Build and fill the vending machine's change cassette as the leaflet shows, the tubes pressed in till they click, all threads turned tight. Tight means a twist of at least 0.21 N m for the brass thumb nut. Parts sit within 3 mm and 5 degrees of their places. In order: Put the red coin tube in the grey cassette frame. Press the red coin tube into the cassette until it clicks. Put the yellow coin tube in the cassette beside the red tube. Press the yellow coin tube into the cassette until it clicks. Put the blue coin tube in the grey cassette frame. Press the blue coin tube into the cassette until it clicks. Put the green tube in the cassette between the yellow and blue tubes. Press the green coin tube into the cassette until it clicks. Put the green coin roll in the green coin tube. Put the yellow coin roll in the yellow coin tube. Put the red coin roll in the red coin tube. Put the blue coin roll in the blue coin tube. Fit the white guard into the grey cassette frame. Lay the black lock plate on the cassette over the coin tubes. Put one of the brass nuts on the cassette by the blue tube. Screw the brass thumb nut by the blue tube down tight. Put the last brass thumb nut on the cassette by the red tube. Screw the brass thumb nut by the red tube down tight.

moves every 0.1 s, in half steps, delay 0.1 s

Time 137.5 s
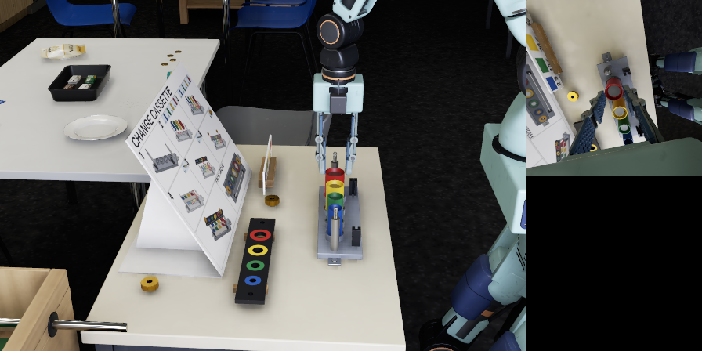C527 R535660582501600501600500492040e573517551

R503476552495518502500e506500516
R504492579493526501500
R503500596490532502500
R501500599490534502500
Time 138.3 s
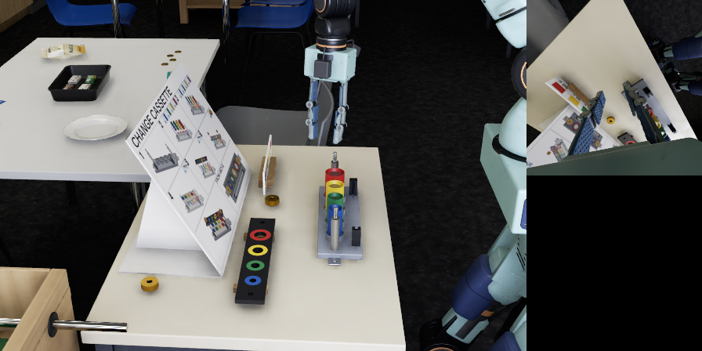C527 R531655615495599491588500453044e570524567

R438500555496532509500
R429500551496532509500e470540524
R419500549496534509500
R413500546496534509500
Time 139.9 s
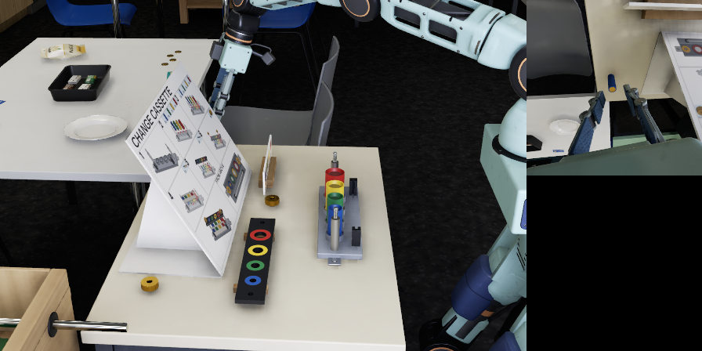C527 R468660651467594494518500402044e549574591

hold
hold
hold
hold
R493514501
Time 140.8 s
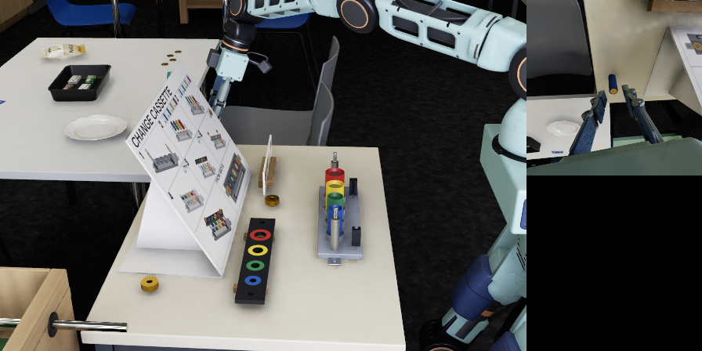C527 R466664651466594494519500402037e548581593

hold
hold
R500500500500500500479
hold
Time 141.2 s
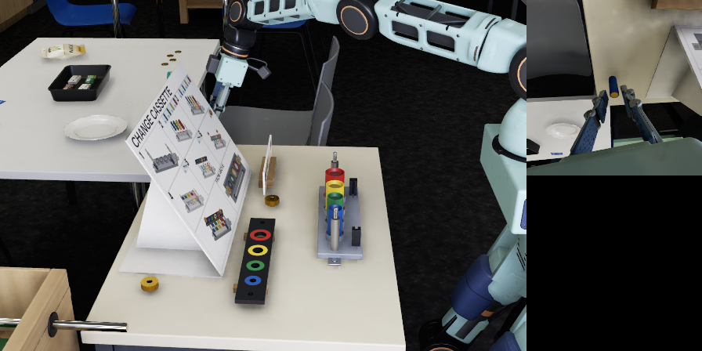C527 R466667652466594494518500402031e548583593

hold
hold
hold
hold
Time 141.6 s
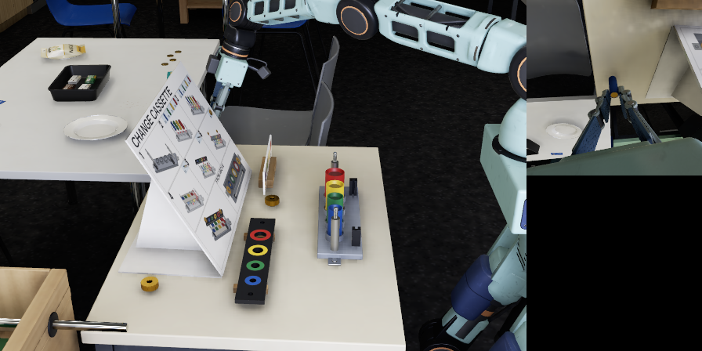C527 R466667651466594494518500402019e548584594

hold
hold
R502476501
R502450501
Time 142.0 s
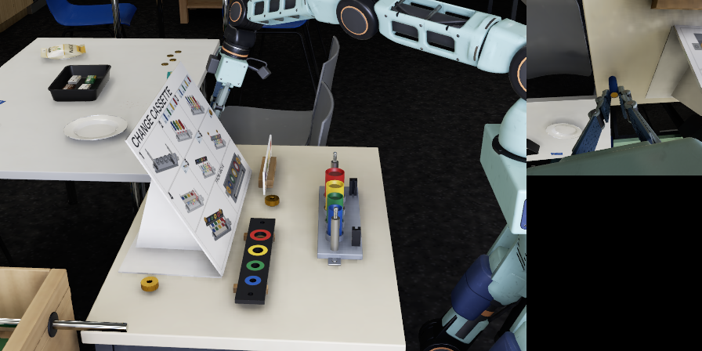C527 R466667651466594494518500402019e548584594

R502420495
R510406487500498500500
R523408473500492500500e504406467
R540430456500484500500
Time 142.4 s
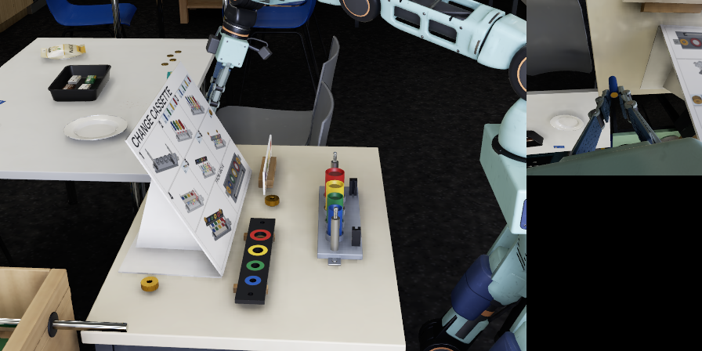C527 R467653651466594494519500402019e549572591

R553456441498474499500
R566476427499468497500
R570492422499468497500
R572498419499466497500
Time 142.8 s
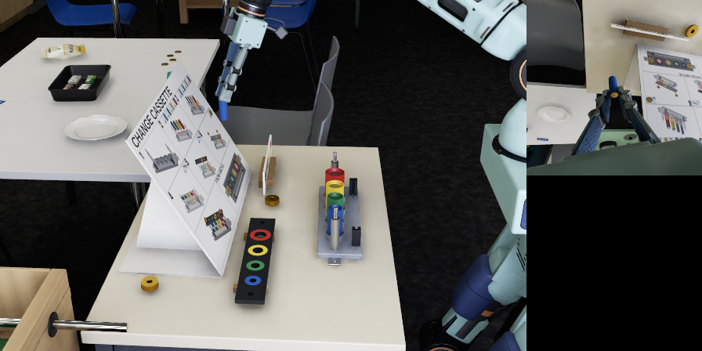C527 R478642639467594488535501406019e554550582

R573500421499466497500
R571500420498468499500
R569500420498468499500e533448467
R567502416499468497500
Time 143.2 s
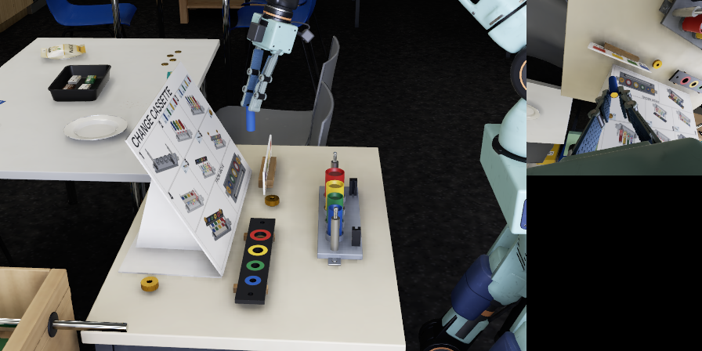C527 R494641622471594481557501418019e562534575

R563502414499466497500
R558500410499466497500
R552500409499468497500
R547500405499468497500
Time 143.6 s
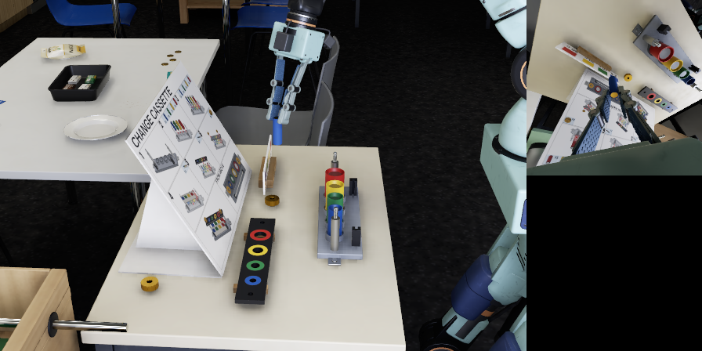C527 R508642603477594475575501434019e570523567

R544500403498468499500
R540500402498468499500
R537500403498468499500
R536500400498468499500
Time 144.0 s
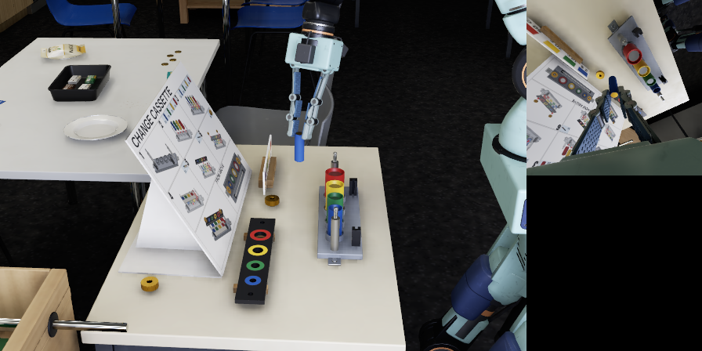C527 R518642582483594470589501454019e577516559

R536500400500468500500
R536500402501466498500
R532500409499466497500
R528504423498468499500
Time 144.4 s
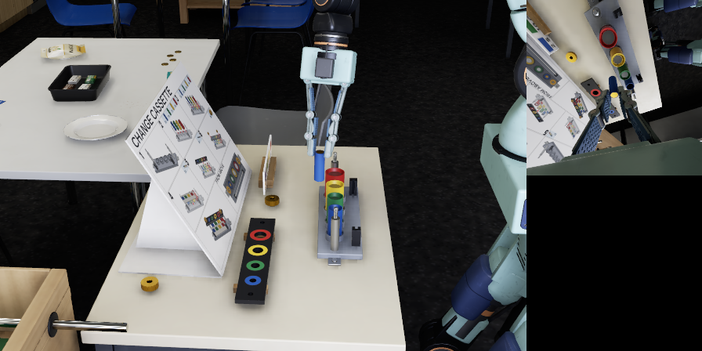C527 R527642561492594467597501477019e584512552

R521512439498480499500
R515516456498492499500
R508512477
hold
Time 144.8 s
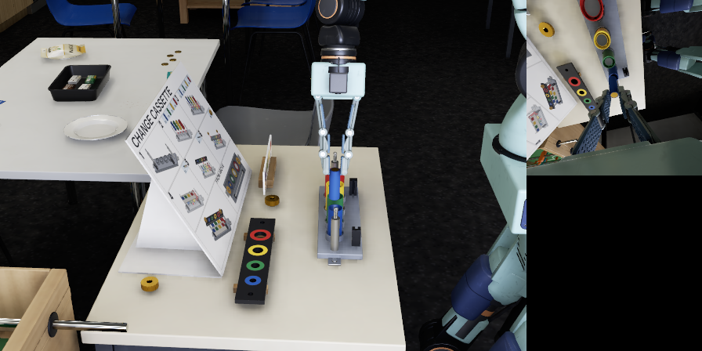C527 R532644547497594466600500492019e585511548

hold
hold
hold
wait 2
R498514499
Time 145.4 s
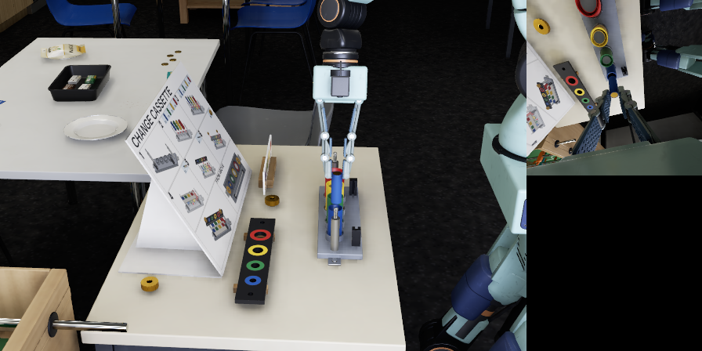C527 R532645546497594466600500492019e585511548

R498528499502500501500
R499540502e469514506
R501546503
R500550500
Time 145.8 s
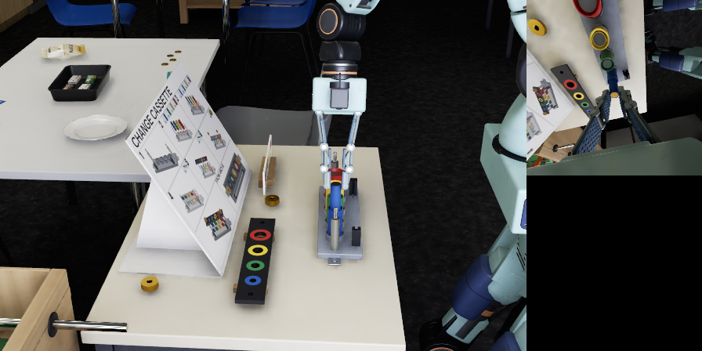C527 R532651546497594466600500492019e581513549

R500546500
R500526500
R502508501
hold
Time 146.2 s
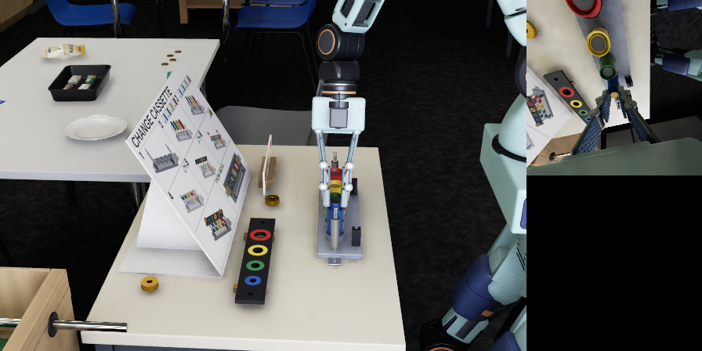C527 R532659546497594466600500492019e574517553

hold
R500500500500500500510
R500500500500500500509
hold
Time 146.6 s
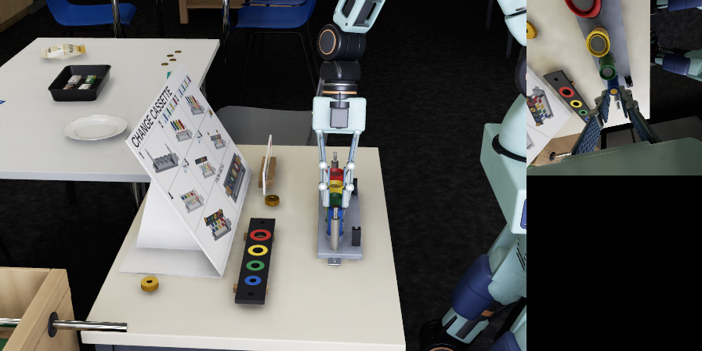C527 R532659546497594466600501492027e574517553

hold
hold
hold
R494484513503500499500
R487470529504500500496
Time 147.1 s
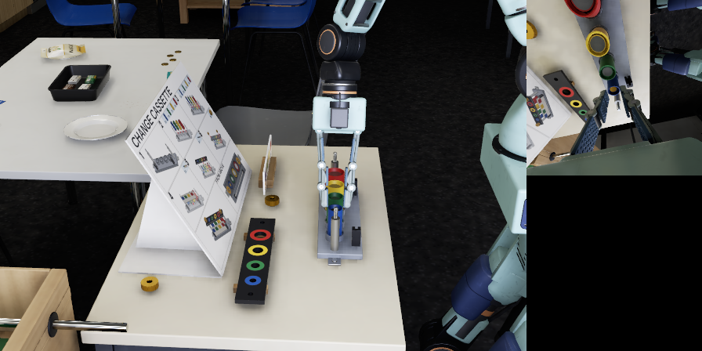C527 R532659546497594466600500492028e574517553

R476476557509498500500
R465492583512498499500
R458502597512498497500
R459502600513500499500
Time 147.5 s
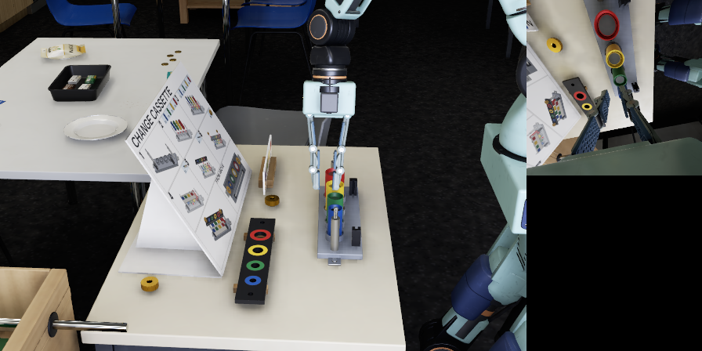C527 R527655558498596472600501493024e574517553

R459500600515500500500
R459500600515500500500e467526514
R457500599514498498500
R457500599516498498500
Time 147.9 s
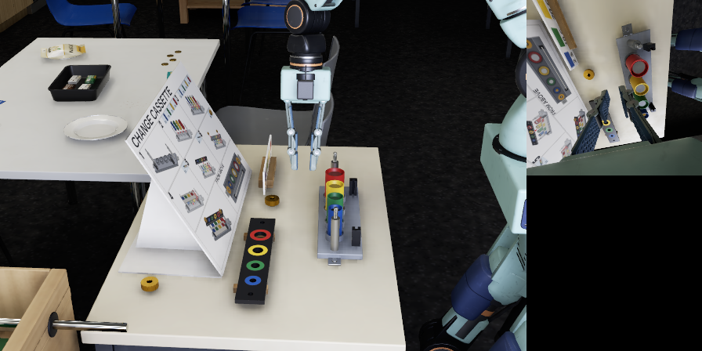C527 R517655580498598481600500494024e567522557

R457500599515500500500
R460502598515500500500
R461506596518498499500
R461512590518498499500
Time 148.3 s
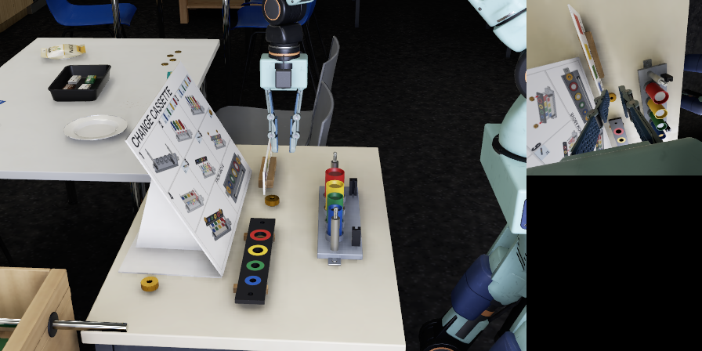C527 R508655601500600492600500495024e559530562

R470522566
R481530542
R492520518
R498506504
